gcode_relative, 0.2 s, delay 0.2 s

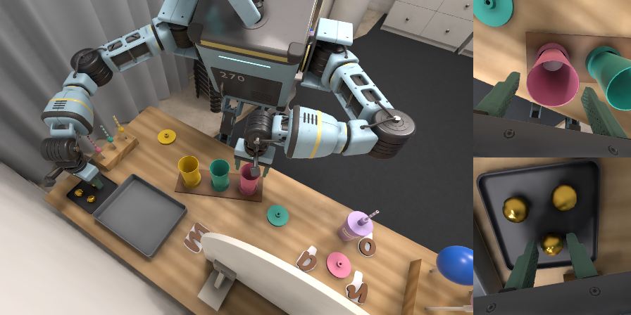R 576 -422 29, 0 -1 -100, -15 -99 0, 37. L 417 108 139, 0 0 -100, 0 -100 0, 80. Base. Camera 814 147 814, -53 -12 -84, -28 96 4

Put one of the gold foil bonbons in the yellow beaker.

T1 G91 G1 X0.3 Y-0.1 Z-0.3 A0.0 B0.0 C0.0 S28.2
T2 G91 G1 X-5.6 Y33.5 Z28.6
